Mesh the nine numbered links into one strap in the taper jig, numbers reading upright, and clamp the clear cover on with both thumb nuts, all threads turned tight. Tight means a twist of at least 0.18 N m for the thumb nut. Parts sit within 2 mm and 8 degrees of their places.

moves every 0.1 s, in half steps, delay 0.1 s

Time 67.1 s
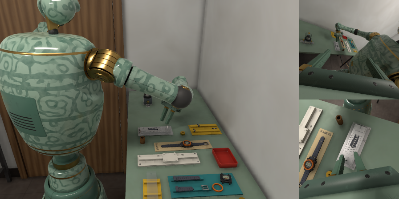C526 R520663515463588469434499575029e529600462 L391573571580530448461461417110e298593561

R549502509498426499500
R549502509498426499500
R549500507498424499500
R549500507498424499500e496498517
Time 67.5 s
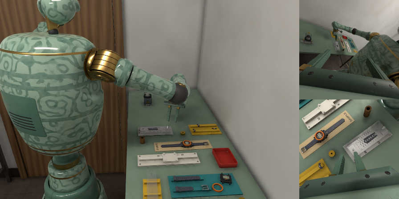C526 R530663517485587453405499530029e527601472 L391573571580530448461461417110e298593561

R551500508498424499500e498498509
R551500508498426499500
R549500507498426499500
R549500507500424497500
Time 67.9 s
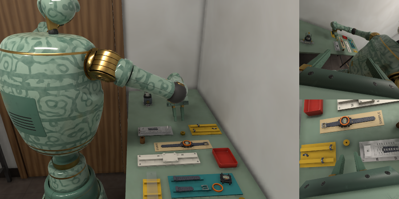C526 R541663518512586451403499476029e526602474 L391573571580530448461461417110e298593561

R549500507500424497500
R548500508500426497500
R551500508500426500500
R551500508500424500500e508498449
